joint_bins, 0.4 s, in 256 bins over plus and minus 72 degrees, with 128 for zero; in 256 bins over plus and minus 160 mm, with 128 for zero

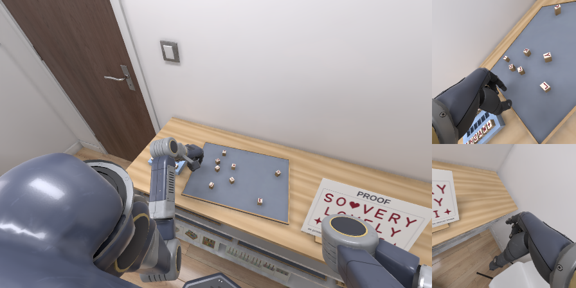R joints -13 58 71 127 -42 -99 -45, 334 -444 257, 0 0 -100, 68 -73 0, 72, tips 15 -12 123, 15 106 124, 6 44 75, -10 40 66, -22 39 60. L joints 18 8 18 103 20 -81 -37, 437 355 76, 0 0 -100, -100 5 0, 13, tips 15 -27 124, 16 -67 126, 6 -43 74, -10 -40 66, -21 -39 59. Torso joints 640. Base. Head 32 47. Camera 100 42 701, 58 36 -73, 53 -85 0

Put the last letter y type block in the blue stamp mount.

128 128 128 128 128 128 128 190 128 128 128 128 128 128 128 128 128 128 128 128 128 128 128 113 130 114 124 130 130 129 34 128 128 128 128 128 128 128 128 128 128 128 128 128 128 128 128 128 128 128 128 128
